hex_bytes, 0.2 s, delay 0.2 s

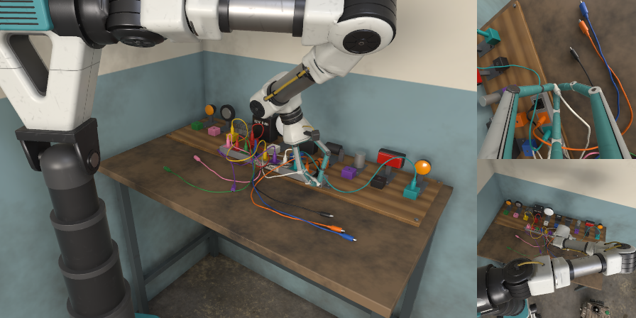R 215 546 921, 37 93 -1, -93 37 1, 7, tips 0 -11 197, 8 5 198, -8 5 198. Base. Camera 608, -1 46 89, 100 1 0

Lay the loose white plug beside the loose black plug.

84E7D48197D783E8BDE618007C481883F8268337B4832833800800800
